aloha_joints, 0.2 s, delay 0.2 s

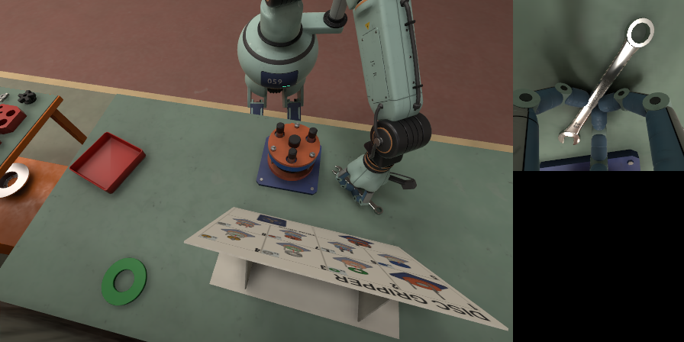R joints -17 43 77 -4 50 75, 550 175 0, 0 0 -100, 57 -82 1, 9, tips 0 -20 133, 7 5 133, -7 5 133. Torso joints 224. Base. Camera 817 -82 614, -48 -1 -88, 1 100 -2
[-0.298, 0.756, 1.346, -0.073, 0.873, 1.309, 0.06, 0.000, -0.020, 0.133, 0.007, 0.005, 0.133, -0.007, 0.005, 0.133, 0.224, 0.000, 0.000, 0.000]

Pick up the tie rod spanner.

[-0.299, 0.747, 1.350, -0.073, 0.880, 1.310, 0.00, 0.000, -0.016, 0.131, 0.003, 0.002, 0.129, -0.004, 0.002, 0.129, 0.224, 0.000, 0.000, 0.000]
